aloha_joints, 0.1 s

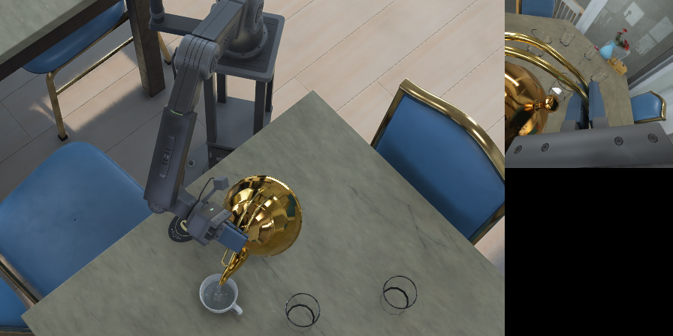R joints 7 51 84 97 77 -5, 541 114 975, 37 93 -7, 62 -19 76, 6. Camera 1130 232 2674, -41 -7 -91, -21 98 2
[0.131, 0.890, 1.472, 1.700, 1.350, -0.089, 0.06]

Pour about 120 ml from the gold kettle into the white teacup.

[0.131, 0.891, 1.461, 1.695, 1.350, -0.045, 0.00]
